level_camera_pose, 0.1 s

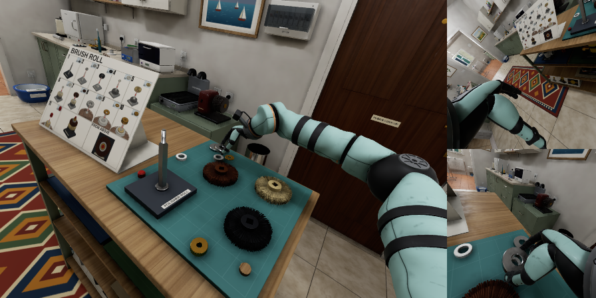R 53 312 582, -51 85 -8, -3 8 100, 31, tips 12 9 104, 13 68 105, 5 37 56. L -367 140 -109, 0 100 0, 53 0 -85, 81, tips 13 10 103, 18 -89 104, 3 -90 105. Base. Head -33 14. Camera 1240, 8 48 87, 99 -17 0
R513578396449585492497508600031t500500500i500500500m500500500 L408535223500600500553500415081t500500500i500500500m500500500 B500500500 E500500

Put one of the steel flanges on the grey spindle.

R508570389450587492495506600016t501521497i502480497m500500498
